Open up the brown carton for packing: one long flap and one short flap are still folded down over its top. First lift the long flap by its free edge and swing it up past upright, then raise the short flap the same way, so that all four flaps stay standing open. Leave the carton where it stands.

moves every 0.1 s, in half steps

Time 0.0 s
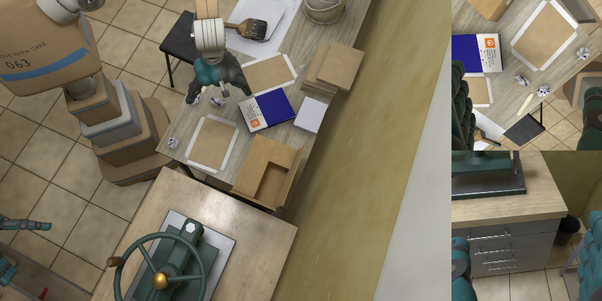C572 R318751248574549453445502416157t500404681i543593684m514593684r486593684l457593684e236735354 L483714374500600500406500466157t500597680i543407683m514407683r486407683l457407683e468637456

R499498501 L495494510t500499500i500501500m500501500r500501500l500501500
L503492497493502501500t500494500i500506500m500506500r500506500l500506500
L515486478484504504500t500488500i500512500m500512500r500512500l500512500
L531476453471506507500t500488500i500512500m500512500r500512500l500512500
R497496503 L544470430460510509500t500490500i500511500m500511500r500511500l500511500
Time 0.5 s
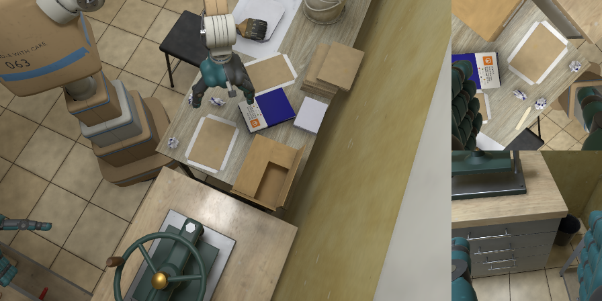C572 R318751248573549453445502416157t500404681i543593684m514593684r486593684l457593684e236735354 L489711365496599485405492471141t500585681i543419684m514419684r486419684l457419684e469642456

L552466417454510509500t500490499i500511500m500511500r500511500l500511500
L555464412453512508500t500490500i500511500m500511500r500511500l500511500
L555462409453512505500t500490500i500511500m500511500r500511500l500511500
L555462409456512502500t500490500i500511500m500511500r500511500l500511500
L555462406456510499500t500490500i500511500m500511500r500511500l500511500
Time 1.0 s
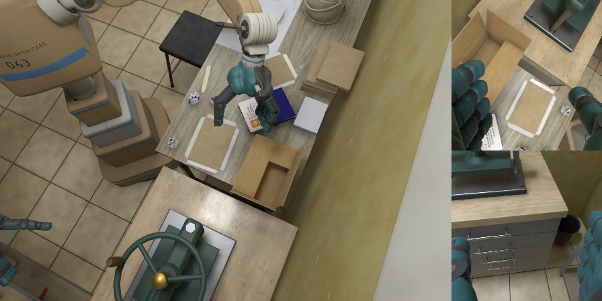C572 R318751249573549453445502416157t500404681i543593684m514593684r486593684l457593684e236735354 L505702340485584448403477489111t500572681i543435684m514435684r486435684l457435684e474666446

L554462405459510497500t500490500i500511500m500511500r500511500l500511500
L553462406461510495500t500490500i500509500m500509500r500509500l500509500
L551462405462508494500t500490500i500504500m500504500r500504500l500504500
L550462403465506491500t500501500i500500499m500500499r500500499l500500499
L546460402466504490500t500495500i500503500m500503500r500503500l500503500
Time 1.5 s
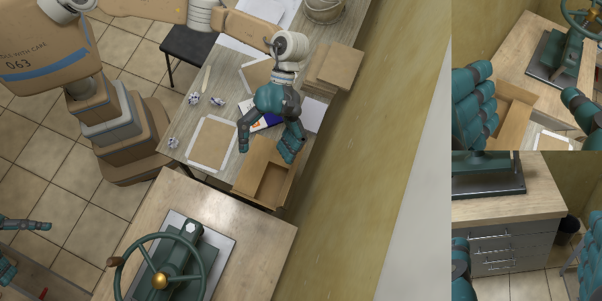C572 R318751249573549453445502417157t500404681i543593684m514593684r486593684l457593684e236735354 L520693313481562424402479507093t500563681i543444683m514444683r486444683l457444683e473677420

L535462411472500490500t500499499i500502500m500502500r500502500l500502500
L522470432481498491500t500497499
L510478461488498492500t500497500
R497496503 L502488487t500497500i500502500m500502500r500502500l500502500
Lt500489500i500505500m500505500r500505500l500505500
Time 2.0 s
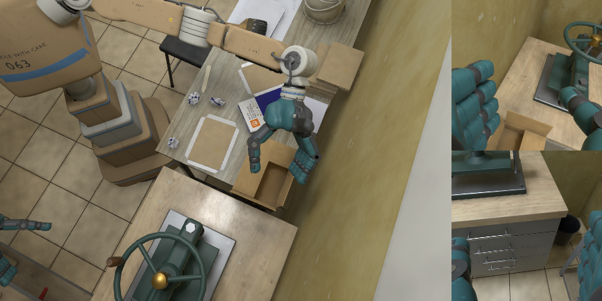C572 R318751249573549453445502416157t500404681i543593684m514593684r486593684l457593684e236735354 L525688300483553417402485510087t500559681i543447684m514447684r486447684l457447684e470672403

Lt500498500i500500499m500500499r500500499l500500499
Lt500496500i500501500m500501500r500501500l500501500
Lt500502500i500498500m500498500r500498500l500498500
hold
L491494505
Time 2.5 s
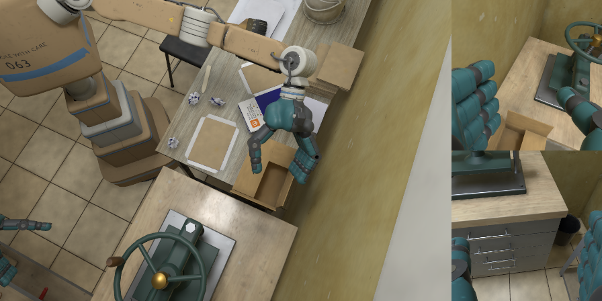C572 R318751248573549453445502416157t500404681i543593684m514593684r486593684l457593684e236735354 L525688300484553417402485509083t500556681i543447683m514447683r486447683l457447683e470673403

L488492508i500499500m500499500r500499500l500499500
hold
hold
hold
hold
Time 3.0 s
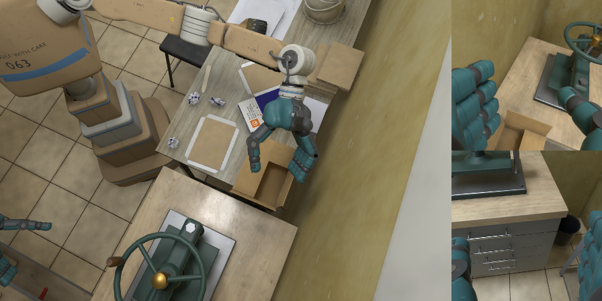C572 R318751248573549453445502416157t500404681i543593684m514593684r486593684l457593684e236735354 L524688301484553417402485509084t500557681i543447683m514447683r486447683l457447683e471674405

hold
L494498503
Re505506490 L496502504e495500483
R496496501e503510489 L496508504e495508483
Re502512487 L494514503e495512483
Re502514485 L494516503e496516484
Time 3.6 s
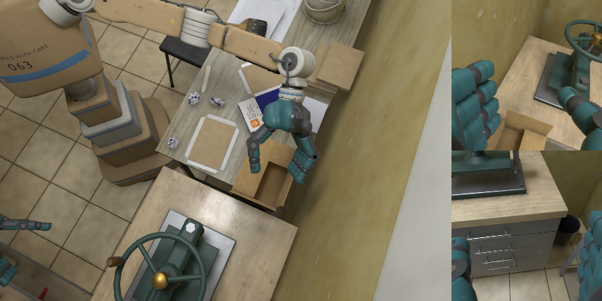C572 R318751248573549453445502416157t500404681i543593684m514593684r486593684l457593684e235737353 L524690300484553417402485509084t500557681i543447683m514447683r486447683l457447683e471676405

Re501518483 L496522504e496522484
Re499520482 L496526504e496526484
R499494501e498522480 L496528504e496528484
Re498522480 L494530503e498532486
Re497524479 L493534504e498536486
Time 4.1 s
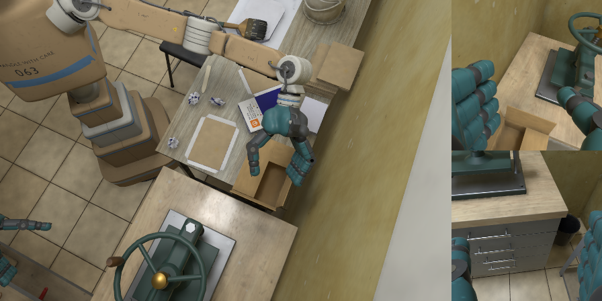C572 R318751249573549453445502417157t500404681i543593684m514593684r486593684l457593684e232742350 L524699300484553417402485509084t500557681i543447683m514447683r486447683l457447683e471685405

Re495524477 L494536503e498538486
Re495524477 L496538504e498538486
Re495522477 L496538504e498538486
Re497522476 L496540504e498540486
R496496501e495522477 L494540503e498542486
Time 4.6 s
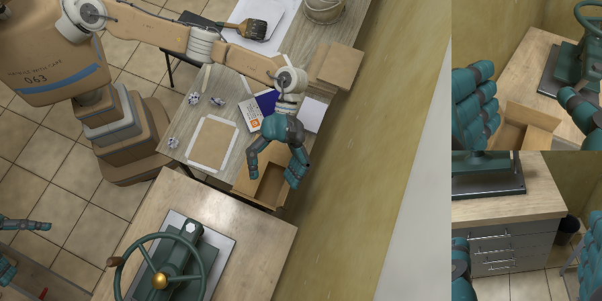C572 R318751249573549453445502416157t500404681i543593684m514593684r486593684l457593684e228748346 L524710301484553417402485509084t500557681i543447683m514447683r486447683l457447683e471697405

Re497522476 L494540503e498542486
R497496500e497522476 L496538504e499540487
Re498522477 L496538504e499540487
Re498520477 L494536503e499538487
Re498520477 L494534503e498538486
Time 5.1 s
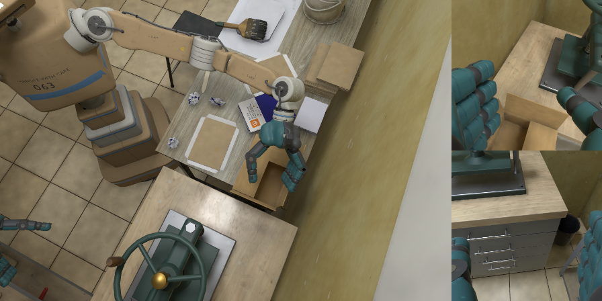C572 R318750248573549453445502416157t500404681i543593684m514593684r486593684l457593684e224752341 L524722300484553417402485509084t500557681i543447683m514447683r486447683l457447683e472709406

R497498503e498520477 L496530504e499536484
Re498520477 L496526504e499534484
R497498500e501518480 L496520504e499530484
Re504516483 L494518503e499524484
Re506514486 L494514503e498518486
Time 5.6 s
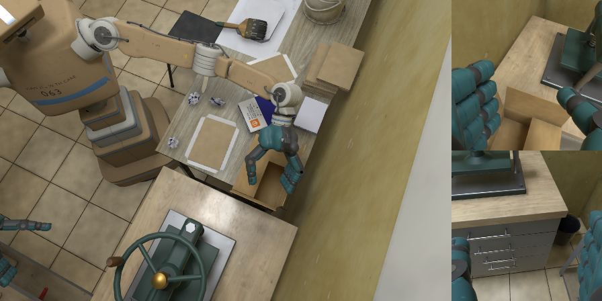C572 R318751248574549453445503416157t500404681i543593684m514593684r486593684l457593684e221755337 L524730301484553417402485509084t500557681i543447683m514447683r486447683l457447683e473718407

R497498503e506512489 L496512504e498514486
R497500503e509512492 L496506504e496510484
hold
hold
R496498501
hold
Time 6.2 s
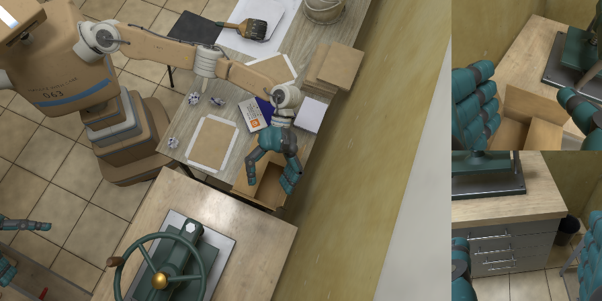C572 R318751249574549453445502416157t500404681i543593684m514593684r486593684l457593684e220756336 L524732301484553417402485509084t500557681i543447683m514447683r486447683l457447683e473720407

L497498503
hold
Lt500499499i500511500m500511500r500511500l500511500
hold
Lt500499500i500511500m500511500r500511500l500511500
Li500510500m500510500r500510500l500510500
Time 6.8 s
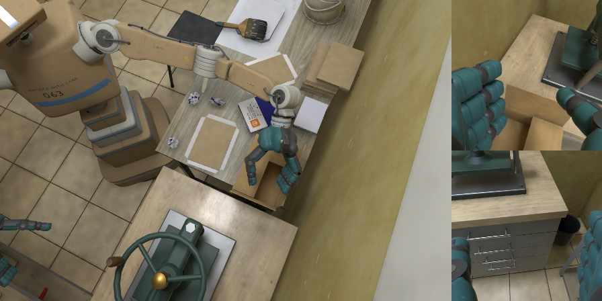C572 R318751248574549453445502416157t500404681i543593684m514593684r486593684l457593684e220756336 L524732301484553417402485509072t500556680i543458684m514458684r486458684l457458684e473720407

Li500509500m500509500r500509500l500509500
Li500509500m500509500r500509500l500509500
Li500509500m500509500r500509500l500509500
Li500509500m500509500r500509500l500509500
Li500510499m500510499r500510499l500510499
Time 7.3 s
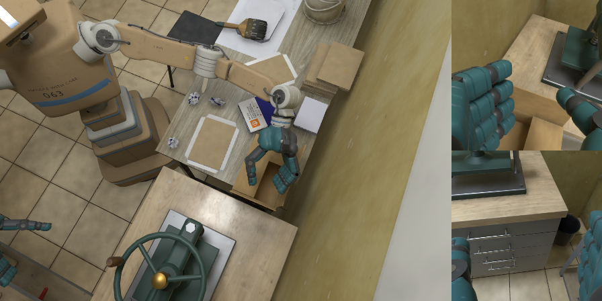C572 R318751248574549453445502416157t500404681i543593684m514593684r486593684l457593684e220756336 L524732301484553417402485509059t500556680i543472684m514472684r486472684l457472684e473720407

Li500510499m500510499r500510499l500510499
Li500510499m500510499r500510499l500510499
Li500510498m500510498r500510498l500510498
Li500510498m500510498r500510498l500510498
L497516506i500510498m500510498r500510498l500510498
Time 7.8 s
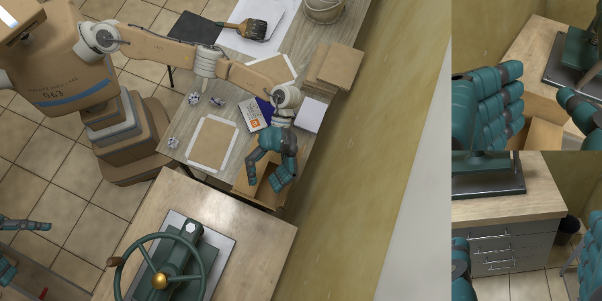C572 R318751248574549453445503416157t500404681i543593684m514593684r486593684l457593684e220756336 L524733301484553417402485509044t500556680i543487681m514487681r486487681l457487681e473720407

L498552510i500510498m500510498r500510498l500510498
L499584511499498501500i500508498m500508498r500508498l500508498
L498598507
L496602504500500500500i500502499m500502499r500502499l500502499
L494596503
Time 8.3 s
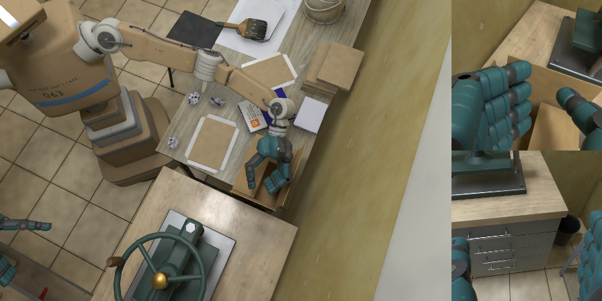C572 R318751249574549453445503416157t500404681i543593684m514593684r486593684l457593684e221756336 L524758302484553417402485509034t500556680i543496679m514496679r486496679l457496679e472731410

L493580504
L490558504
L484532509
L475510512
L477494513
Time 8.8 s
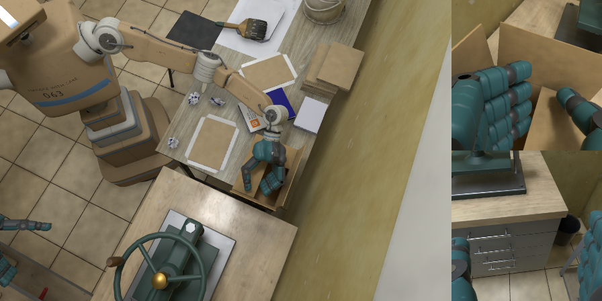C572 R318751249574549453445503416157t500404681i543593684m514593684r486593684l457593684e220756336 L521769303484553417402485509034t500556680i543496679m514496679r486496679l457496679e470739414

L485480508
L493468504
L493454504
L485442508
L474438513
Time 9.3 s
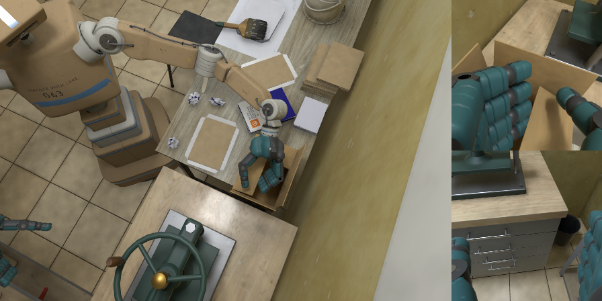C572 R318751248574549453445503416157t500404681i543593684m514593684r486593684l457593684e221756336 L518759304485553417401485509034t500556680i543496679m514496679r486496679l457496679e471736419

L464440520
L456444523
L451454523
L446462524
L446472524
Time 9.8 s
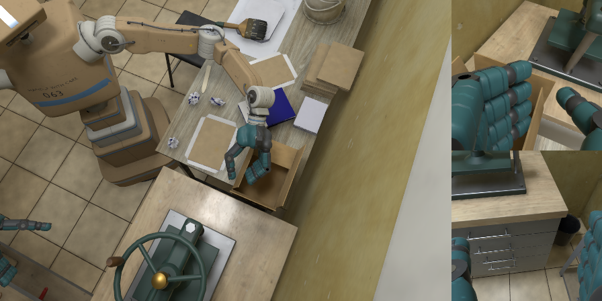C572 R318751248574549453445503416157t500404681i543593684m514593684r486593684l457593684e221756336 L506747310485553416401486508034t500556680i543496679m514496679r486496679l457496679e474729434

L452480525
L459488521500502503500
L468494515
L478498512
L488496508
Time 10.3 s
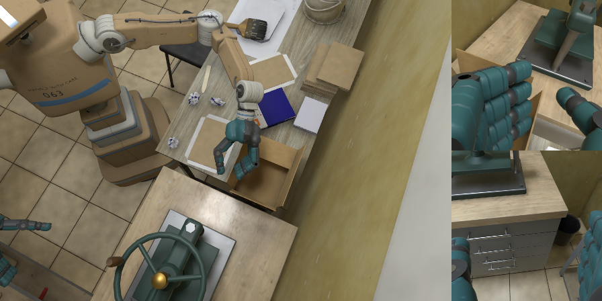C572 R318751248574549453445503416157t500404681i543593684m514593684r486593684l457593684e221756336 L498746313484553417402484509034t500556680i543496679m514496679r486496679l457496679e474722444

hold
hold
hold
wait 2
L500496503
hold
